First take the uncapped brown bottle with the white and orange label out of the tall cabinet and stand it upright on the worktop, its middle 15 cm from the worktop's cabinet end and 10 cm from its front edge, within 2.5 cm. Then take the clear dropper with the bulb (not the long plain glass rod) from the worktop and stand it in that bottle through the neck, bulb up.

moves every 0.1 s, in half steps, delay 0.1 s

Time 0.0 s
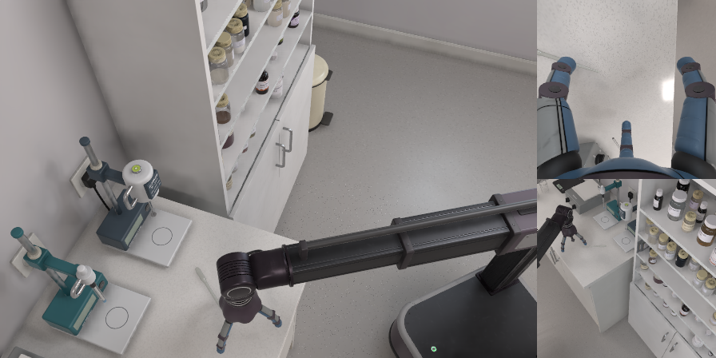C555 R482789353500600500541500409142t500418647i571541647m429541647e507728358

hold
R502500507498504501500t500506500i495497500m505497500
R503500518493510504500t500512500i490494500m510494500
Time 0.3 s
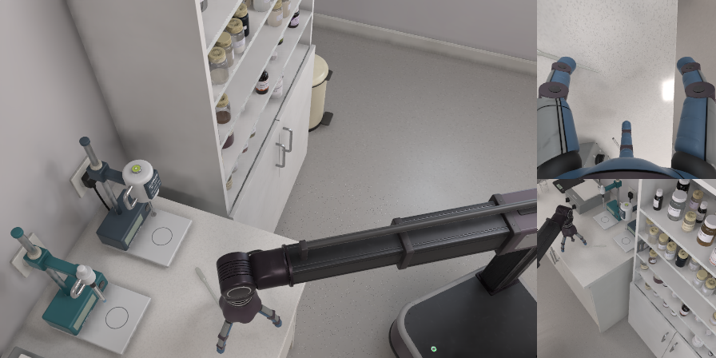C555 R482789353499600500541500409142t500420647i569540647m431540647e507728358

R506498535485520508500t500511500i490494500m510494500
R509496553478530512500t500509499i491495499m509495499
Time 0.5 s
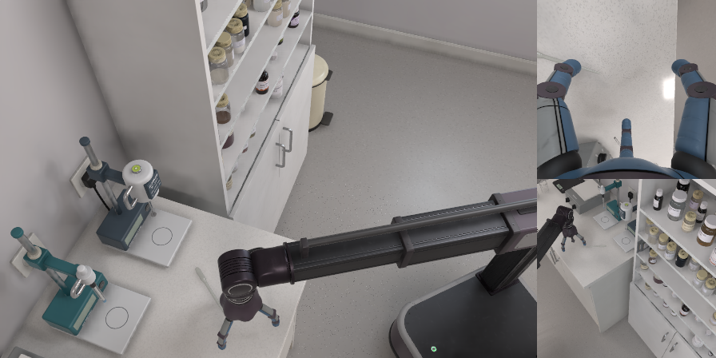C555 R483789355498600497537498407126t500429647i562535647m438535647e509728362

R514494567475538513500t500506500i491495500m509495500
R515492575473540515500t500505500i490495500m510495500
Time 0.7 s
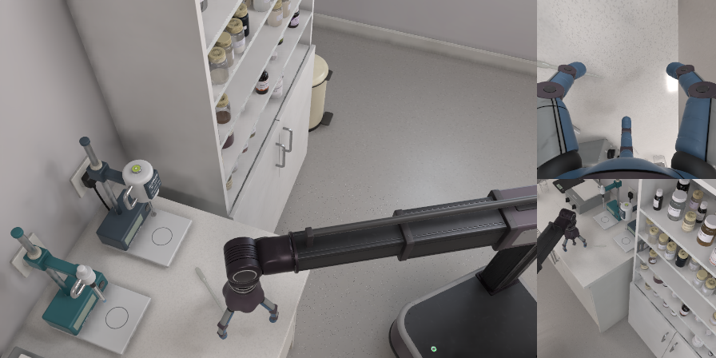C555 R483789360493599490528493404115t500433647i556533647m444533647e512728369

R516488580473542515500t500506500i490494500m510494500
R517486584473542515500t500507500i490494500m510494500
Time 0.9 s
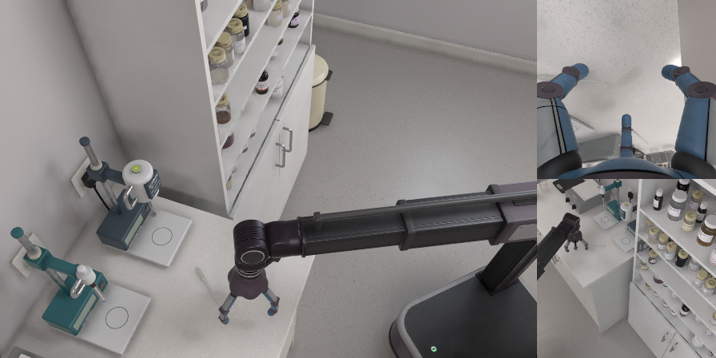C555 R484788366488598484517486402104t500436647i550529647m450529647e517728378

R518484587473542513500t500508500i492495500m508495500
R519482589473542513500t500508500i496498500m504498500
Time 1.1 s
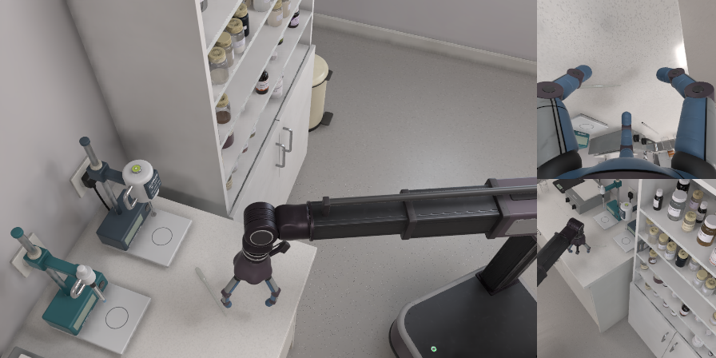C555 R486787373482596478506479402092t500441647i545526647m455526647e522728387

R518480593473542513500t500508500i497498500m503498500
R519480596475542513500t500499500i499499500m501499500
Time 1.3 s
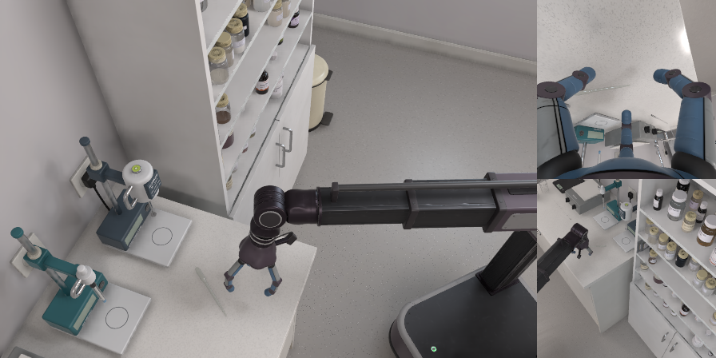C555 R487785380476593473496472404086t500446647i543525647m457525647e527728396

R519478597476544512500t500507500i485491498m515491498
R519476597476544512500t500501500i499500500m501500500
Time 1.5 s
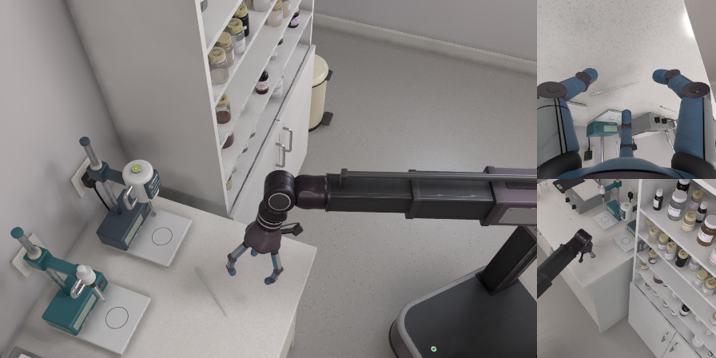C555 R488784388469590470486465408081t500447647i540523647m460523647e532728404

R520474600473544513500t500504500
R520472602475542513500t500502500
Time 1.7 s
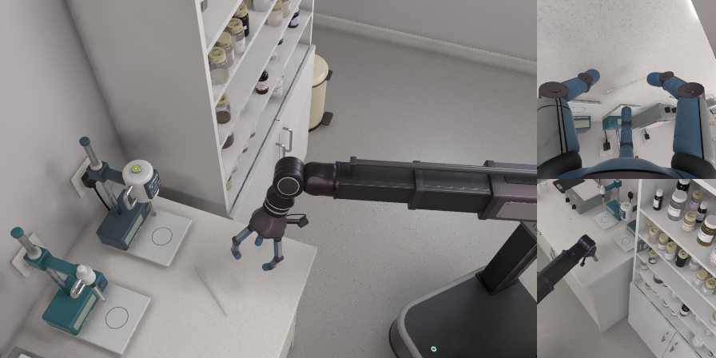C555 R490781396462587468476458413077t500450647i539523647m461523647e537728412

R521472604475542513500
R521472604476542512500
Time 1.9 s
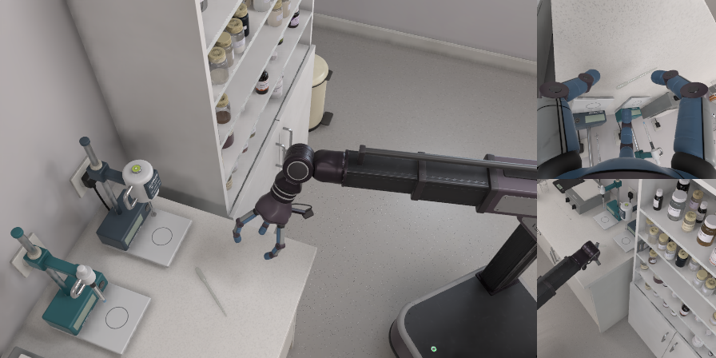C555 R491779404455583467468450419080t500451647i541524647m459524647e543728420

R520470606475544513500i501500500m499500500
R520468608475544513500
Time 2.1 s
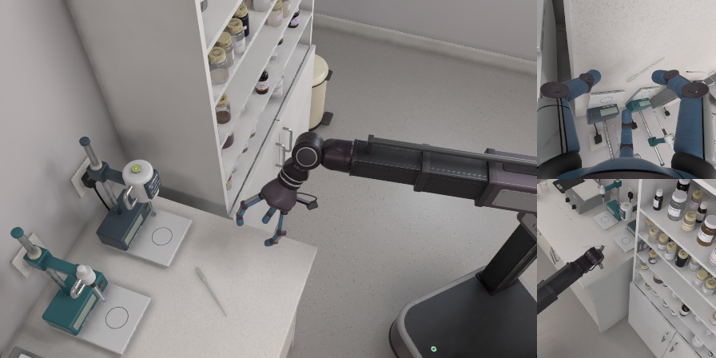C555 R492777413449579467460444427080t500452647i541524647m458524647e548728427

R522468609475544513500
R522466609475542513500
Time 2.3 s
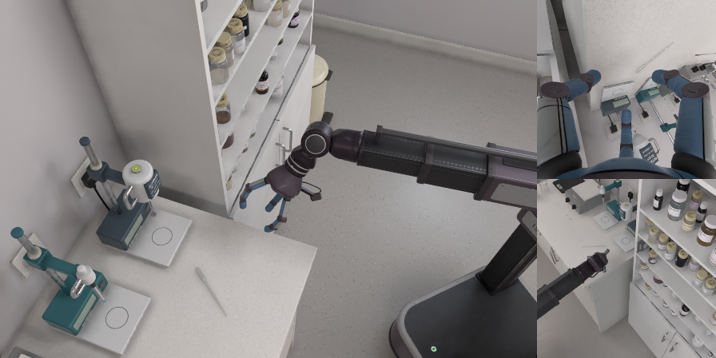C555 R494774421442575468454437437080t500452647i542524647m458524647e554728434

R523466611475542513500
R523464613475542515500
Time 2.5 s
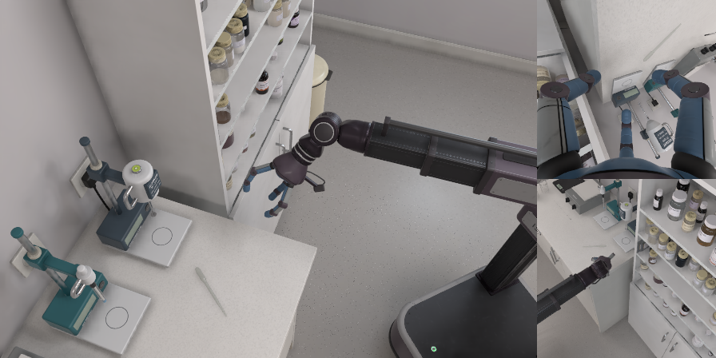C555 R496771430435570470450431447080t500452647i542524647m458524647e559728440

R523464613473542515500
R523464613473542515500
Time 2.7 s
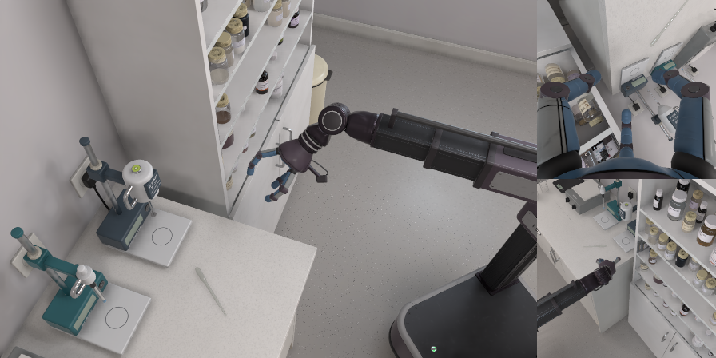C555 R497768440429565473447426459080t500452647i542524647m458524647e564728446

R522464615475542515500
R521462617475542515500
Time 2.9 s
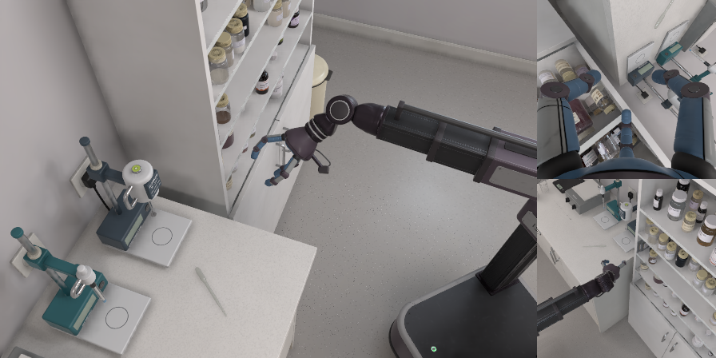C555 R499765449424560477446421471080t500452647i542524647m458524647e568728452

R523462618474542517500
R523460620474540517500
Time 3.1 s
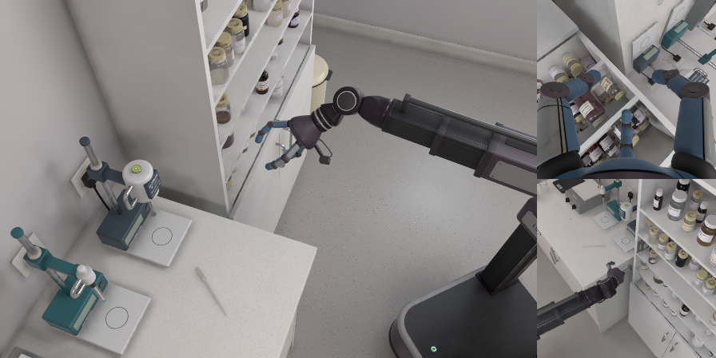C555 R500762459419555482447417483080t500452647i542524647m458524647e572728458

R523460620473540519500
R523460620471540519500
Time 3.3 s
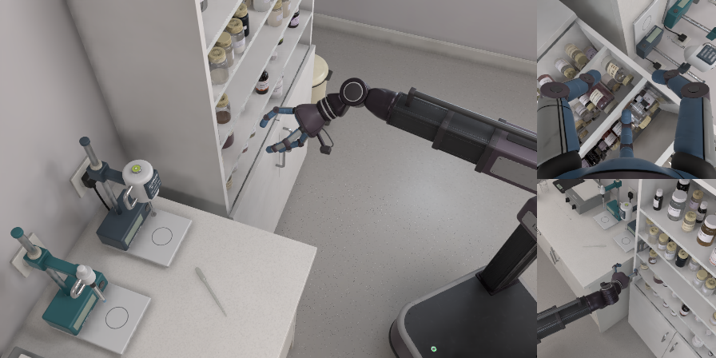C555 R502759469414550487450413495080t500452647i542524647m458524647e576728463

R523460620471540519500
R522460621471540521500
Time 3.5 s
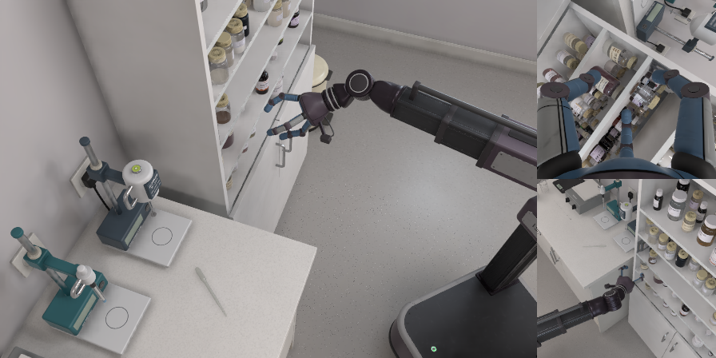C555 R504755478411545493455411508080t500452647i542524647m458524647e579728468

R522460621473538521500
R522460621473538521500
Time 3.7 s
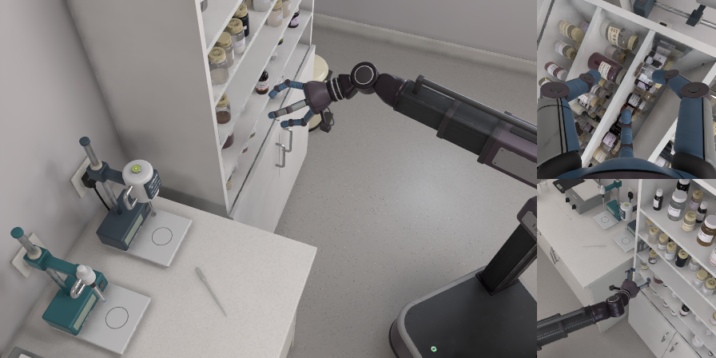C555 R506752488408539499462410520080t500452647i542524647m458524647e582728474

R522460621472536523500
R522460621470536522500
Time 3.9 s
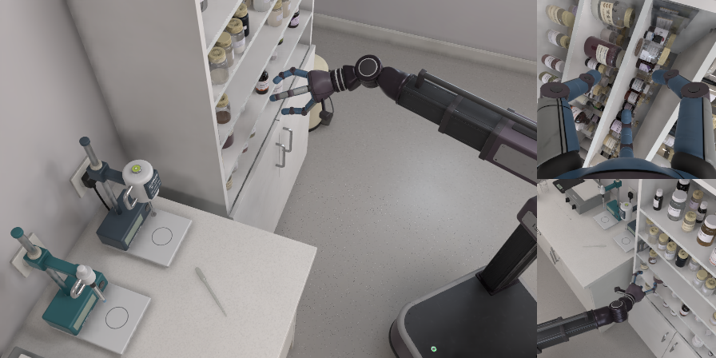C555 R507749498406534506469410530080t500452647i542524647m458524647e584728479

R520460621470536524500
R520462621470536524500
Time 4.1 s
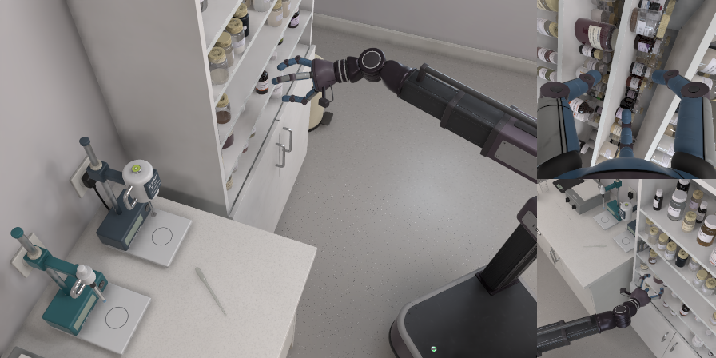C555 R509745508405528512479411540080t500452647i542524647m458524647e586728484

R520462621470534524500
R521464619470534524500
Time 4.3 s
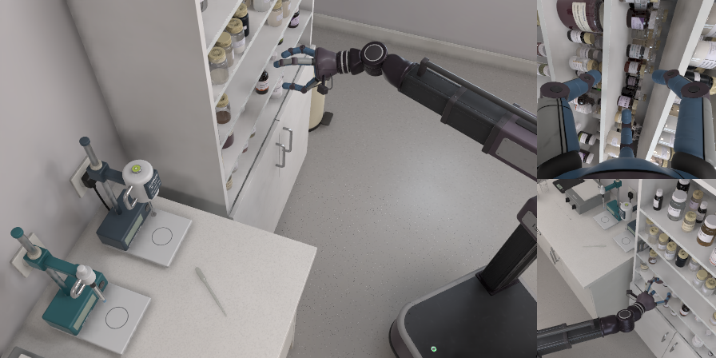C555 R511742518405523520489414550080t500452647i542524647m458524647e587728489

R519466610472530525500
R518472595475526522500
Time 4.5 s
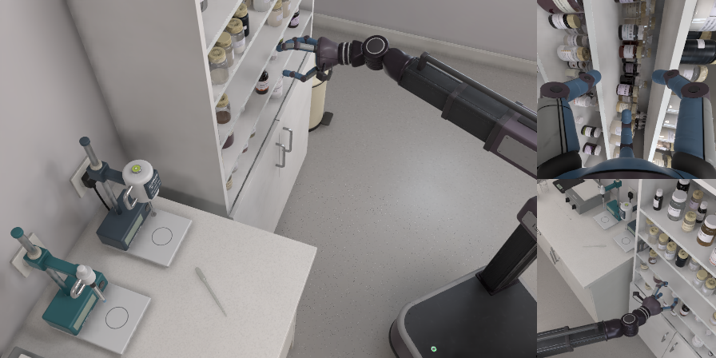C555 R512739528405519526500418557080t500452647i542524647m458524647e588728494

R514478573482520518500
R510484551488516513500
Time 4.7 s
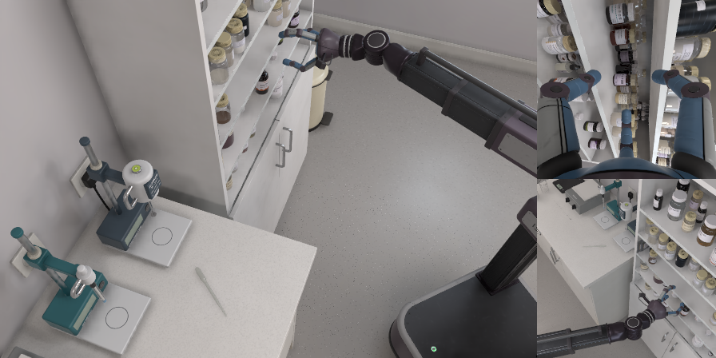C555 R514737535406515531508422562080t500452647i542524647m458524647e588728498

R505490531491510508500
R503494518
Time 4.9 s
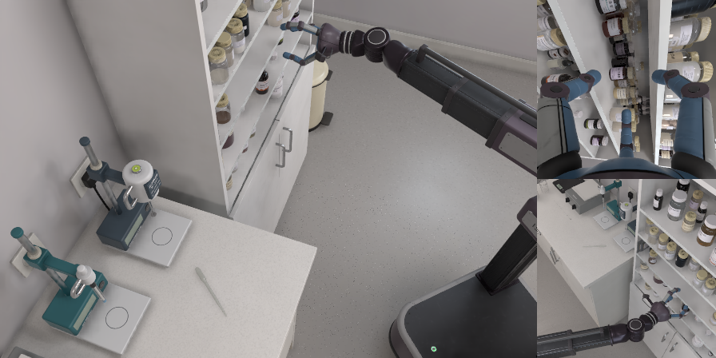C555 R514736538407514534512424564080t500452647i542524647m458524647e588728499

hold
hold
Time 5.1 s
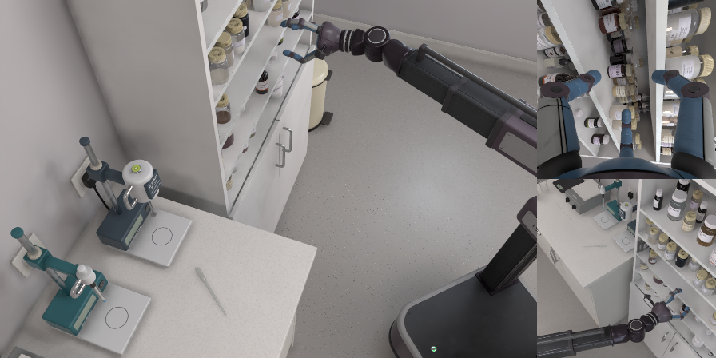C555 R514736539407513535513425564080t500452647i542524647m458524647e588728500

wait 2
R500502500
R500510500e500512500
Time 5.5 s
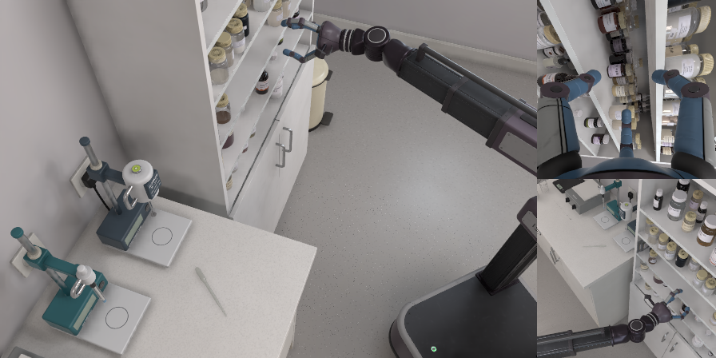C555 R514736539407513535513425564080t500452647i542524647m458524647e588728500

R500522500e500524500
R500538500e500538500
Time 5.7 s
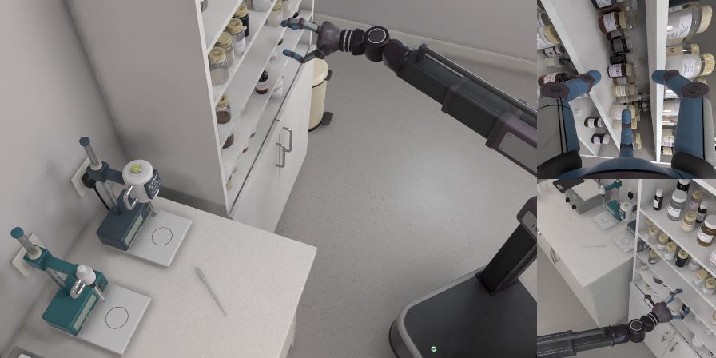C555 R514737539407513535513425564080t500452647i542524647m458524647e588729500

R500552500e500548500
R500564500e498556499
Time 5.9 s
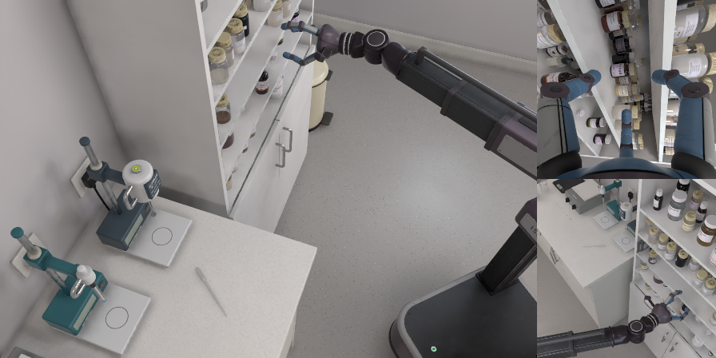C555 R514741539407513535513425564080t500452647i542524647m458524647e588733500

R500572500e498560499
R500570500e498560499
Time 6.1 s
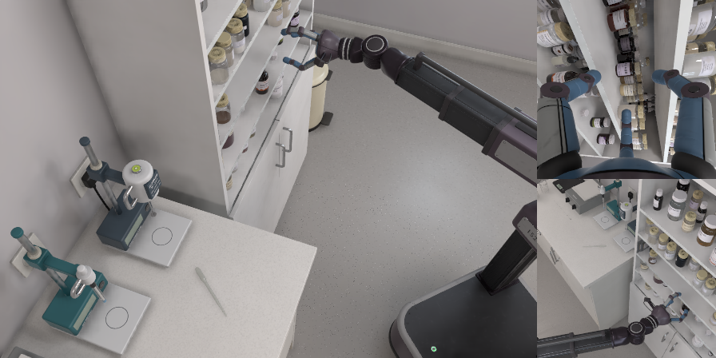C555 R514746539407514535513425565080t500452647i542524647m458524647e588738500

R500568500e498560499
R500564500e500560500
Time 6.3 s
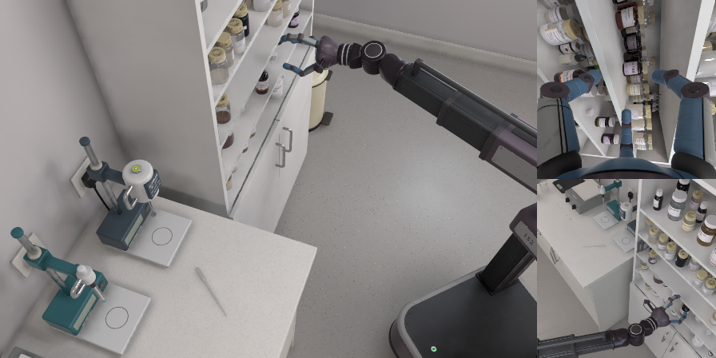C555 R514752539407515535512425565080t500452647i542524647m458524647e588743500

R500566500501500504500e500560500
R500566500e500560500
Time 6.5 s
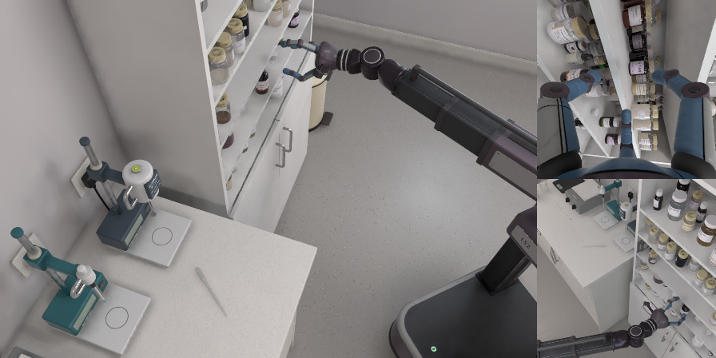C555 R514757539407515535512425565080t500452647i542524647m458524647e588748500

R500564500e500560500
R500566500e500560500
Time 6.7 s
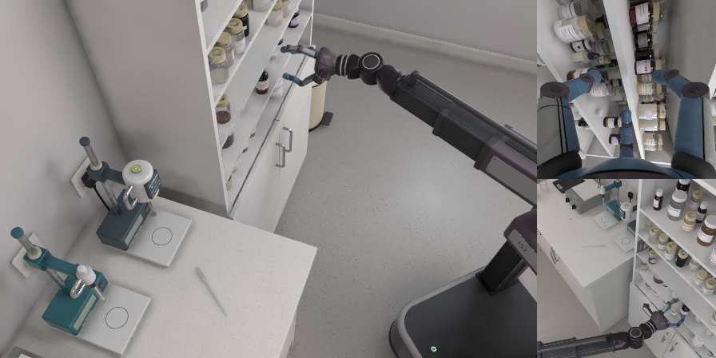C555 R514762539407515535512425565080t500452647i542524647m458524647e588753500

R500564500e500560500
R500566500e500560500
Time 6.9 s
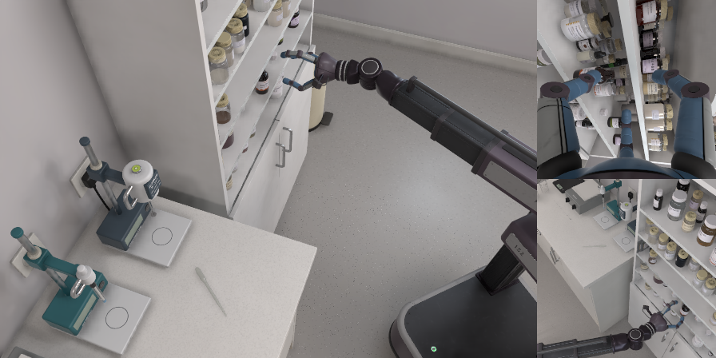C555 R514767539407515535512425565080t500452647i542524647m458524647e588758500

R500566500e500560500
R500566500e500560500
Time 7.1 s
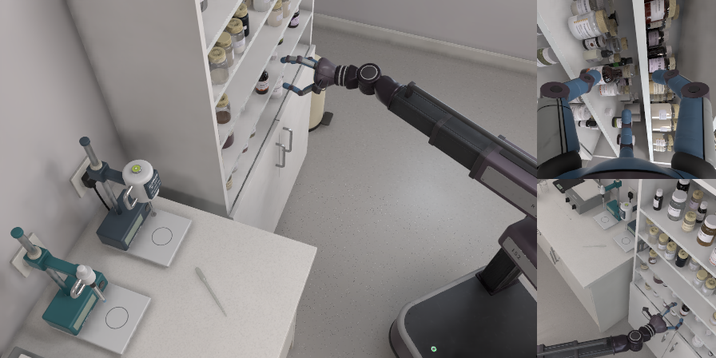C555 R514772539407515535512425565080t500452647i542524647m458524647e588763500

R500566500e498560499
R500566500e500560500
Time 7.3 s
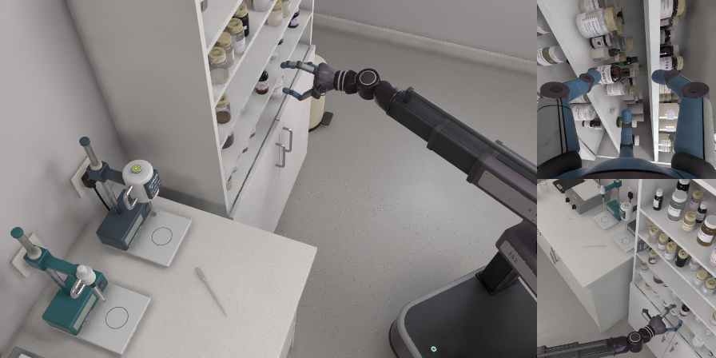C555 R514777539407515535512425565080t500452647i542524647m458524647e588768500

R500560500e501560498
R500552500e501558498
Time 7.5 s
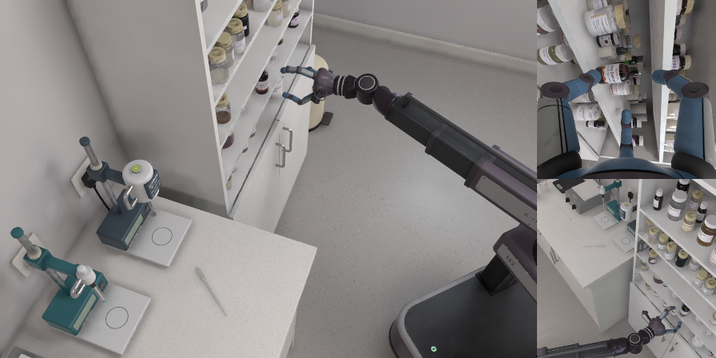C555 R514781539407514535513425565080t500452647i542524647m458524647e588773500

R500538500e501544498
hold
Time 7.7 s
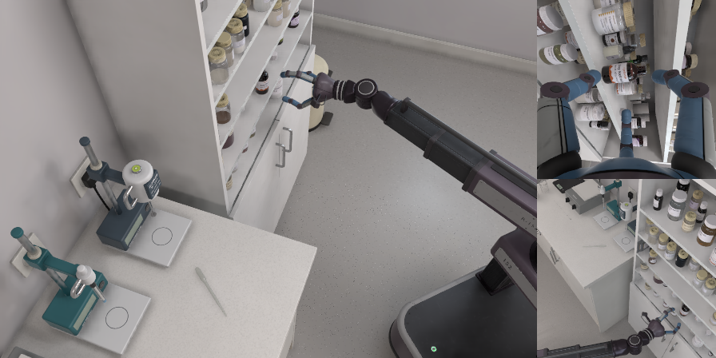C555 R514785539407513535513425565080t500452647i542524647m458524647e588777500

hold
hold
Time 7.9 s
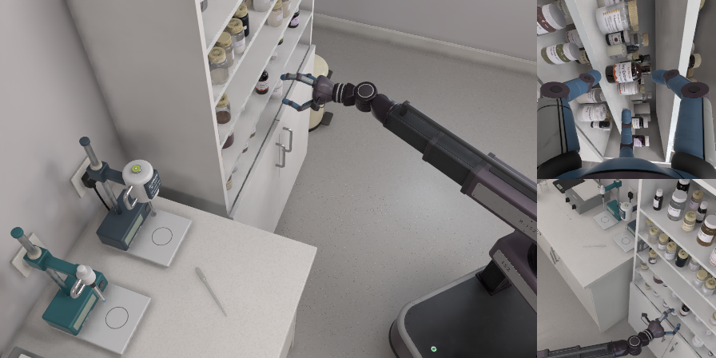C555 R514786539407513535514425565080t500452647i542524647m458524647e588778500

hold
R483502507
R464502516501500498500
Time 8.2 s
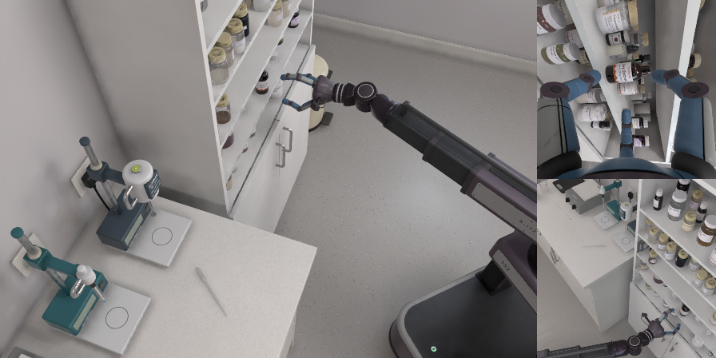C555 R514786540407513535514425565080t500452647i542524647m458524647e588778500

R437504529499500498500
R420506537
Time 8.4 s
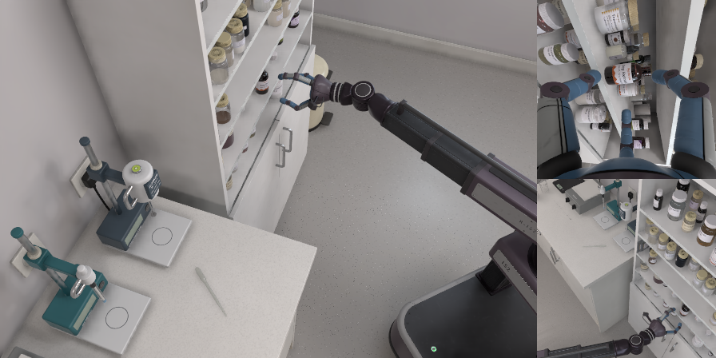C555 R510787542407513535513425565080t500452647i542524647m458524647e584778502

R416504537
R419502532
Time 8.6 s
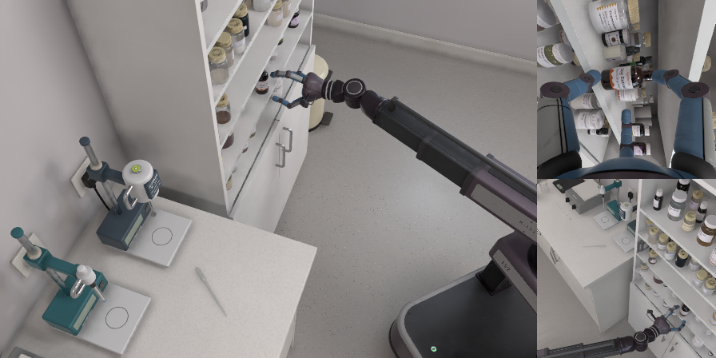C555 R503787545407514535513425565080t500452647i542524647m458524647e577778506

R436500525
R451500519
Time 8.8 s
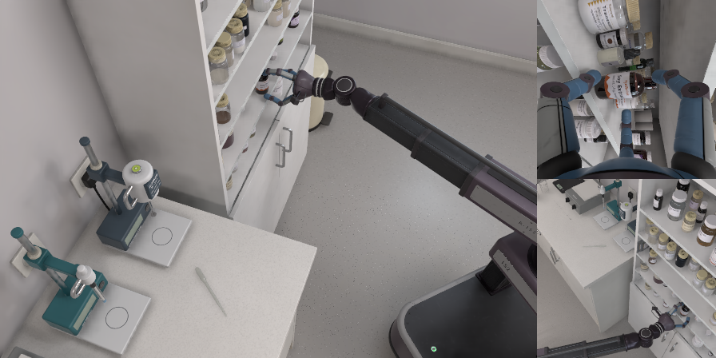C555 R497787547407514535513425565080t500452647i542524647m458524647e572778508

R467500511
R479500506
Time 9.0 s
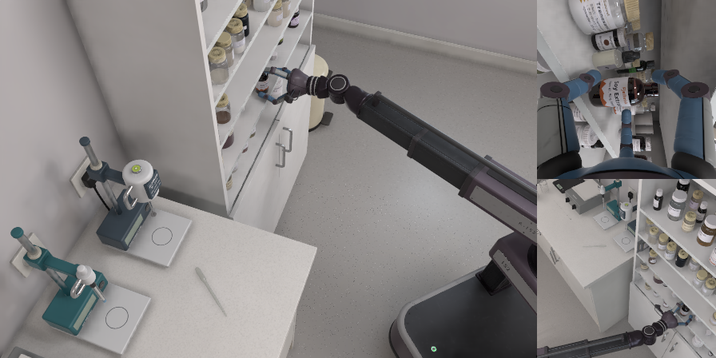C555 R494787548407514535513425565080t500452647i542524647m458524647e569778510

hold
hold
